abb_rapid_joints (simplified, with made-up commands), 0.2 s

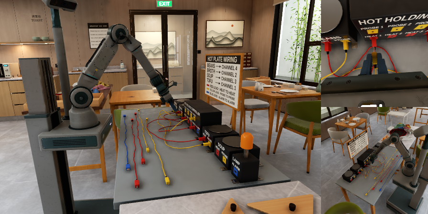R joints -18 29 9 116 -67 15 81, 579 198 98, 50 4 -87, 10 -99 1, 12. Torso joints 493. Base. Camera 434 -1094 441, 4 97 -24, 100 -5 -3
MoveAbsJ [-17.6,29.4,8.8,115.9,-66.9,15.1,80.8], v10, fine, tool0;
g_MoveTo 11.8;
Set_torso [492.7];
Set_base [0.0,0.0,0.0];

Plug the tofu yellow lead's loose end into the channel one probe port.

MoveAbsJ [-16.3,30.3,10.1,114.4,-65.5,15.8,78.6], v30, fine, tool0;
g_MoveTo 0.0;
Set_base [-0.1,0.0,0.0];
